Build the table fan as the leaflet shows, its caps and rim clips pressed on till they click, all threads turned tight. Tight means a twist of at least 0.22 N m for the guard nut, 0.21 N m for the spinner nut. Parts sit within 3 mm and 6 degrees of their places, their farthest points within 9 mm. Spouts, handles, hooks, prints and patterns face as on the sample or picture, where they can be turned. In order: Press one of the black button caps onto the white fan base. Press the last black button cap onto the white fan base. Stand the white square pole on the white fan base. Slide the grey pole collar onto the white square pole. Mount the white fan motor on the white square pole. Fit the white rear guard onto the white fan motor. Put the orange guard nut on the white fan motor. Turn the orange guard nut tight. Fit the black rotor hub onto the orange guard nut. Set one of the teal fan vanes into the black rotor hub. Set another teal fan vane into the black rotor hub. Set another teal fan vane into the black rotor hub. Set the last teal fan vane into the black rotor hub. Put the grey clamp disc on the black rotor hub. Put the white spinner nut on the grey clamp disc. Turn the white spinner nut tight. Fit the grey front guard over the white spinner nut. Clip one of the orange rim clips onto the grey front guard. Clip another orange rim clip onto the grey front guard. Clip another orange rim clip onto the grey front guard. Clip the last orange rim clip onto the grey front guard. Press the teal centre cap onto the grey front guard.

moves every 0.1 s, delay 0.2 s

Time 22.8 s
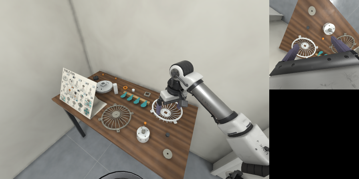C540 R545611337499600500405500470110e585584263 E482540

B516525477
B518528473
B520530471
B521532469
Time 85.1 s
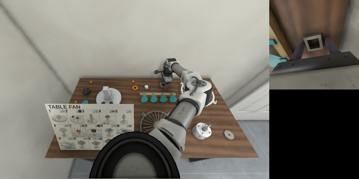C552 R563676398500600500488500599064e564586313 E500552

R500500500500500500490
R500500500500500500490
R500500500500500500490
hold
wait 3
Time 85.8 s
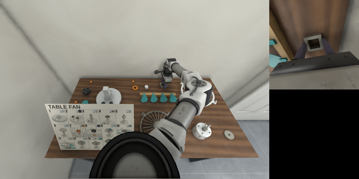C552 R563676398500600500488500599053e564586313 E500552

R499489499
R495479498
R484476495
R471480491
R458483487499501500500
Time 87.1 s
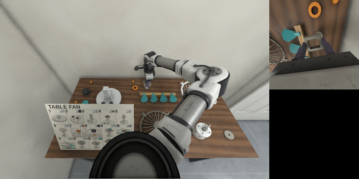C552 R520655385500600500492500600053e564567312 E500552

R447482484500501500500
R447482484500502500500
R447482484
R448482484500501500500
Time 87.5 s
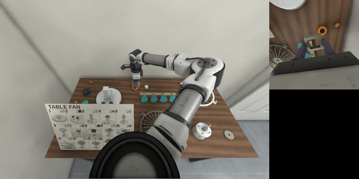C552 R498647378500600500494500600053e558561317 E500552

R448483484499501500500
R447482484499502500500
R447483484
R447483484
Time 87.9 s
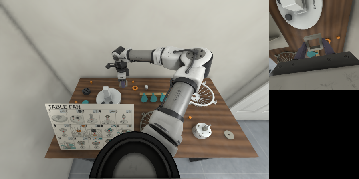C552 R477640372501600500496500600053e548556323 E500552

R449484484500501501500
R458489487
R469495490
R483507495
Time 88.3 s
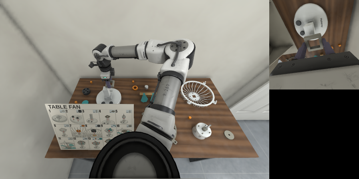C552 R456634366500600500498500600053e536553328 E500552

R493516498
R498514500
hold
R500500500501500500500
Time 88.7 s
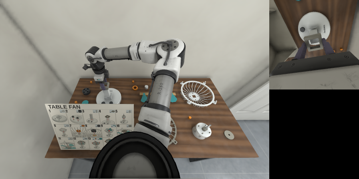C552 R452638364500600499498501600053e532556330 E500552

hold
hold
hold
R501502500
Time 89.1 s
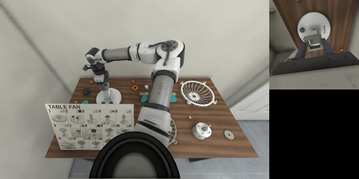C552 R452638364500600500498500600053e532556330 E500552

R501504500
R501506500
R500506500
R500506500
R500505500
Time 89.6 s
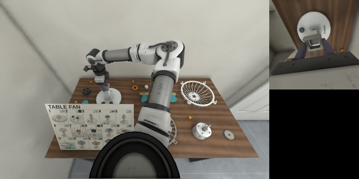C552 R452640364500600500498500600053e532556331 E500552

R500505500
R500506500
hold
hold
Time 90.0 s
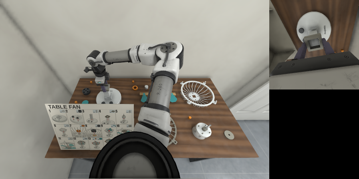C552 R452643364500600500498500600053e532558331 E500552

hold
R500509500
R500520500
R500529500
R500531500
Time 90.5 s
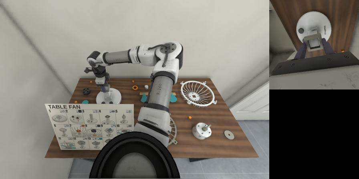C552 R452646364500600500498500600053e531560332 E500552

R500530500
R500527500
R500520501
R500513500
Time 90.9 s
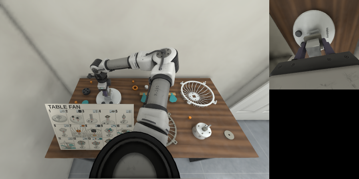C552 R452659364500600500498500600053e530566333 E500552

R500506500
hold
R500501500
hold
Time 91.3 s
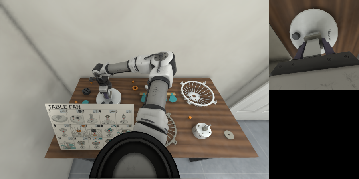C552 R452662364500600501498499600053e529568334 E500552

R500500500500500500500
hold
hold
hold
R500500500500500500513
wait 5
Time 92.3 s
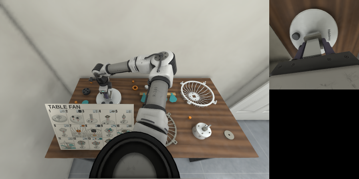C552 R452662364500600501498499600066e530568334 E500552

hold
R500490500
R500477500
R505464499
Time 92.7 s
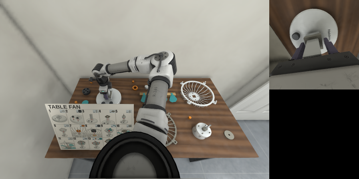C552 R452661364500600501498499600066e530568333 E500552

R514459496500501500500
R528461494500502500500
R541468491499503499462
R550478489499505499500
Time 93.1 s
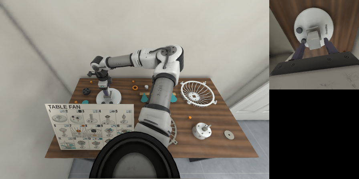C552 R460644362500600501499499600066e537558329 E500552

R554486487500506500500
R556493486500508500500
R557497486499508500500
R557500485499509500500
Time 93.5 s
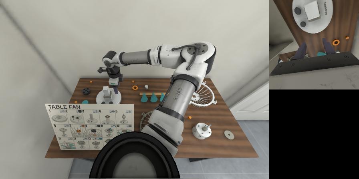C552 R479638358500600501507499600042e554551317 E500552

R557500485499509500500
R557500484499509499500e539507457
R556500483499508499500e538513455
R555501481500508500500
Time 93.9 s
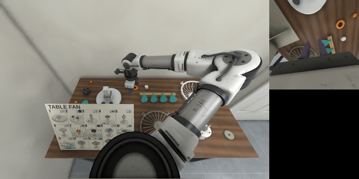C552 R505638351500600500521500598028e570550300 E500552

R556500481500509500500
R555500480500509500500
R554500478499509499500
R554500477499509499500
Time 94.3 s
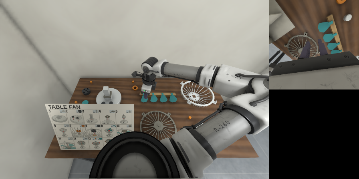C552 R525638344499600501532500595028e582552280 E500552

R553500476500509500500
R552500474500508500500
R552500473500508500500
R552500473499509500500
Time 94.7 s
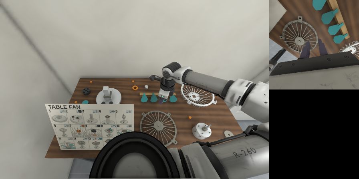C552 R547638334500600501543500590028e587550258 E500552

R551500472499509500500
R551500471500509499500
R551500470500508499500
R550500470500508500500
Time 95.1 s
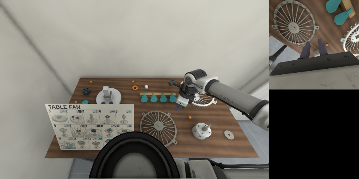C552 R571638321500600500555500583028e587550239 E500552

R550500470500507500500
R549500469500505500500
R548501469500503500500
R540501473500502500500
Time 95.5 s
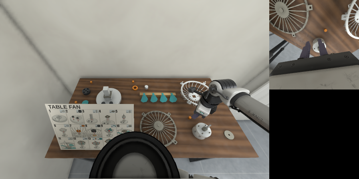C552 R591638308500600500562500578028e584551224 E500552

R531502480
R518501488
hold
hold
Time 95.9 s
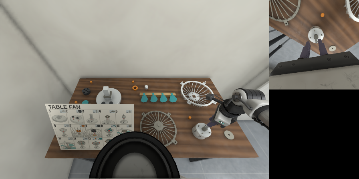C552 R602639301499600500563500577028e583552217 E500552

hold
hold
R504513501
R507526502500499500500
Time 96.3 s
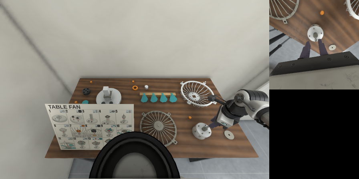C552 R602639301500600500563500577028e583552217 E500552

R505536502
R502537501
R500530500
R500519500500500499500
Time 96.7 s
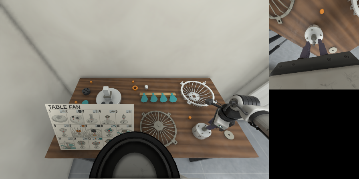C552 R604653301499600500562500578028e585559219 E500552

R500509500
hold
hold
R500500500500500500472
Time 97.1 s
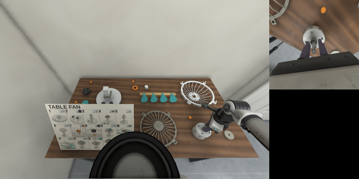C552 R604657301500600500562500578028e586562220 E500552

hold
hold
hold
hold
hold
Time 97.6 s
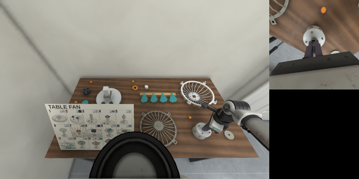C552 R604657301500600500562500578008e586562220 E500552

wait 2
R498489501
R494479502
R484475507500499500500
R471479512
R459482517500497500500
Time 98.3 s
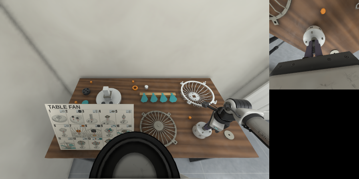C552 R602652302500600500562500578008e585558220 E500552

R452483520500496500500
R449483520500495500500
R449484521500494500500
R449484521500492500500
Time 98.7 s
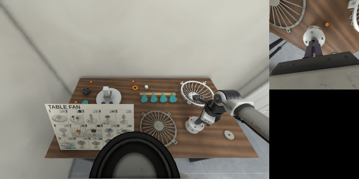C552 R585645309500600500559500581008e585553226 E500552

R449484521500492501500
R449484520500492501500e503496530
R450484521500492500500e503499535
R449484521500492500500e506510536
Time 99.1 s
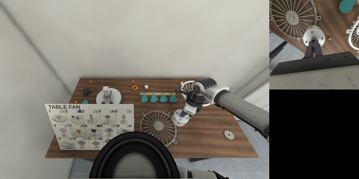C552 R564638318500600500550500586008e587549237 E500552

R449484521500492500500e504510540
R449485521500492500500
R450485521500492500500
R450484521501492500500
